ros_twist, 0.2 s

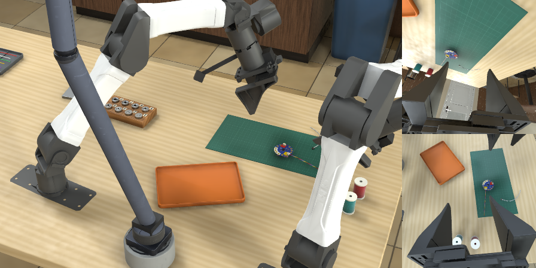R 359 -205 162, -4 72 -69, 98 16 11, 75. L 455 3 97, 7 -46 -89, 95 31 -8, 75. Camera -743 -544 1007, 69 40 -61, 50 -87 0

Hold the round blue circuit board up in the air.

right_twist: {linear: {x: 0.044, y: -0.032, z: 0.008}, angular: {x: 0.25, y: 0.21, z: -0.38}}
right_gripper: {position: 0.075}
left_twist: {linear: {x: -0.052, y: -0.218, z: -0.046}, angular: {x: -0.28, y: -0.25, z: -0.82}}
left_gripper: {position: 0.075}
